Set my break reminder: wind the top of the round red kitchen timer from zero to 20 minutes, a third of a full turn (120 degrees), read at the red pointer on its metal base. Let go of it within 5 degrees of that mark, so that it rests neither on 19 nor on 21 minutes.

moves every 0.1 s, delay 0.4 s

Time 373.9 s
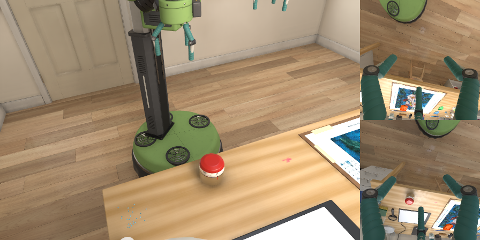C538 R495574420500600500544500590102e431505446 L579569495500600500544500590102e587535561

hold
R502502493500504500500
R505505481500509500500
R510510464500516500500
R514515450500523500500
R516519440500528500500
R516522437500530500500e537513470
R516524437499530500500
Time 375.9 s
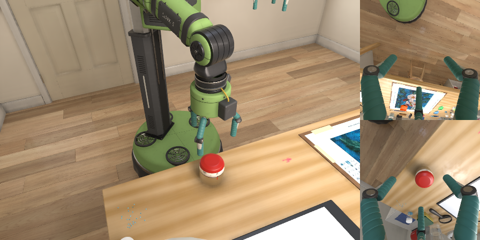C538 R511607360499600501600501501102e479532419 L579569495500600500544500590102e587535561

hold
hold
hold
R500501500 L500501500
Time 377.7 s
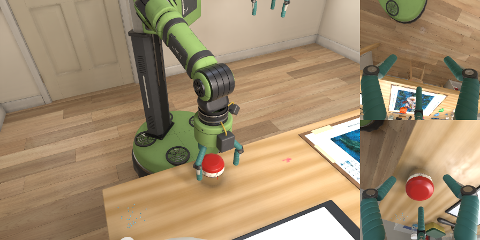C538 R512620357500600499599500489102e482543418 L579574495500600500544500590102e587540561

hold
hold
R500505500
R500509500500501500500
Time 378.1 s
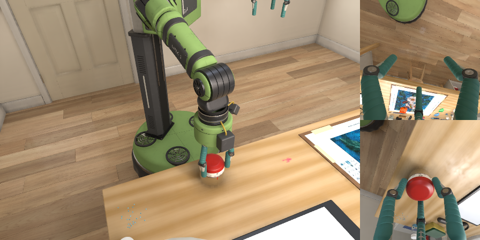C538 R511620358500600499599500489061e482543418 L579574495500600500544500590102e587540561

R500511500500509500500e506504499
R500511500501521500500
R500511500501536500500
R500511500501549500500
R500511500500557500500
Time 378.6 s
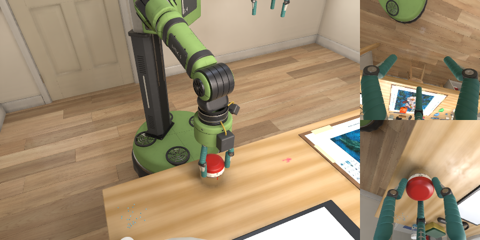C538 R512620358500600499599500486060e483543418 L579574496500600500544500590102e587540561

R500511500501561500500
R500511500501562500500
R500511500501562500500e501503500
R500511500500561500500e498502499
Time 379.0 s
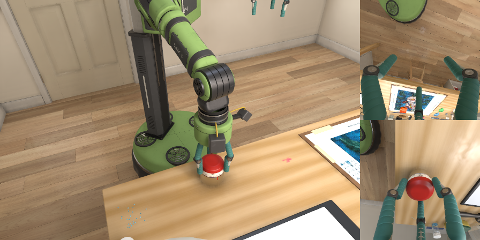C538 R512620358500600499579500439060e485543419 L579574496500600500544500590102e587540561

R500511500500561500500
R500511500500558500500
R500511500500554500500
R500511500500544500500
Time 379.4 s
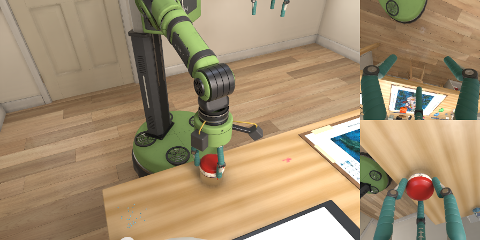C538 R512620358500600500517500402060e486543419 L579574496500600500544500590102e587540561

R500511500500533500500
R500511500501520500500
hold
hold
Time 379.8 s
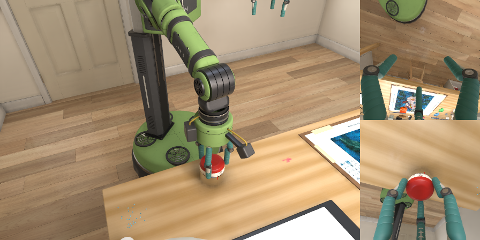C538 R512620358500600500454499411060e486543419 L579574496500600500544500590102e587540561

hold
R500506500
R500502500500500500529
R500501500e494497498
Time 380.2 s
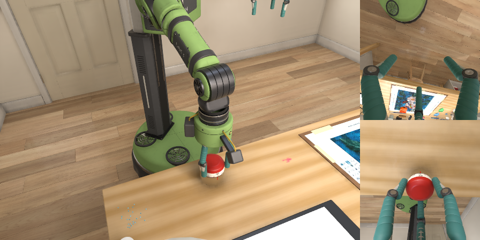C538 R512620358500600500440500420060e487543419 L579574496500600500544500590102e587540561

hold
R500498500
R499497500
R500491500
R500482500e493493499
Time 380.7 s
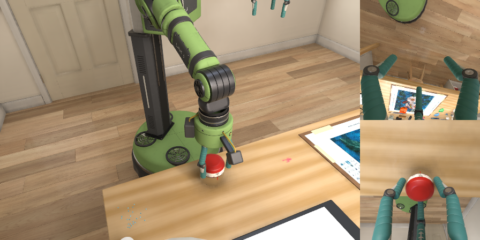C538 R512620357499600500440500420087e485542419 L579574495500600500544500590102e587540561

R500466500e492485502
R500454500
R500447500
R500449501
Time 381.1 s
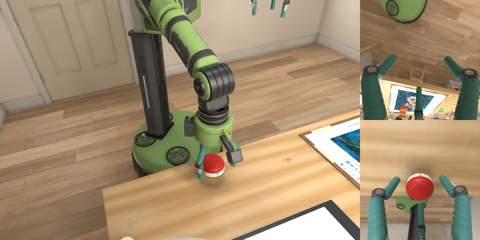C538 R512618357500600500440500420090e484541419 L579574495500600500544500590102e587540561

R500458500
R500470500
R500483500
hold
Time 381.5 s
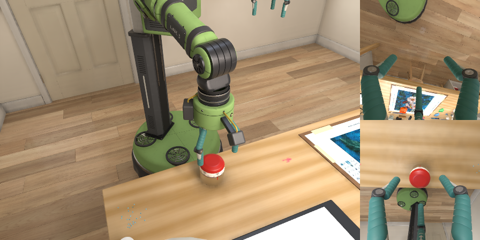C538 R512603357500600500440500420090e482534420 L579574495500600500544500590102e587540561

hold
hold
hold
hold
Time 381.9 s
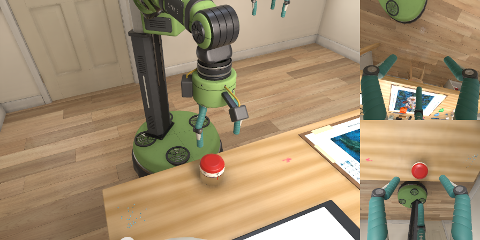C538 R512592357500600500439500420090e483531421 L579574495500600500544500590102e587540561

hold
hold
hold
hold
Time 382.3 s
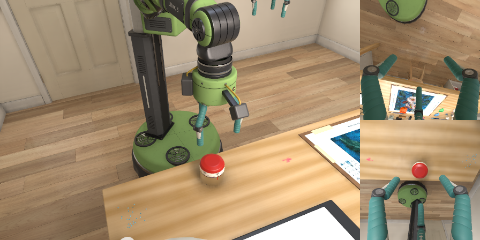C538 R512592357500600500440500420090e483531421 L579574495500600500544500590102e587540561

hold
hold
hold
hold
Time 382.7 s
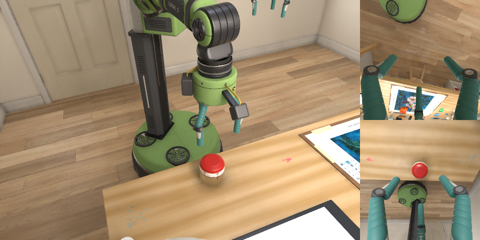C538 R512592357500600500440500420090e483532421 L579574495500600500544500590102e587540561

hold
hold
hold
hold
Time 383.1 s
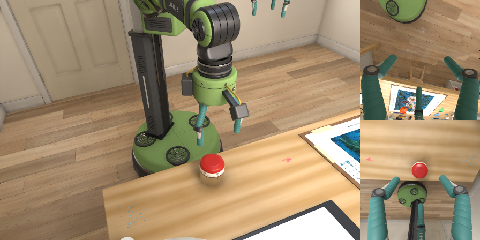C538 R512592357500600500440500420090e483532421 L579574495500600500544500590102e587540561

hold
hold
hold
hold
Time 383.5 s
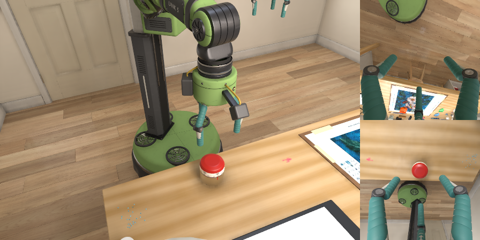C538 R512592357500600500440500420090e483532421 L579574495500600500544500590102e587540561

done
